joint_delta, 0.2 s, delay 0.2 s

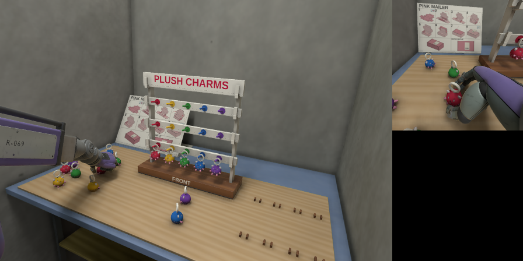R joints -25 65 60 -14 -16 66, 642 293 34, 18 54 -82, 96 -29 2, 49, tips 15 16 122, 24 81 123, 6 78 123, -8 29 73, -18 30 64. Torso joints 695. Base. Camera 16 -500 515, 84 46 -30, 49 -87 4

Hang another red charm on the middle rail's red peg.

R487501499383483643502t500499500i500500500m500502500r500501504l500502506 B500500500
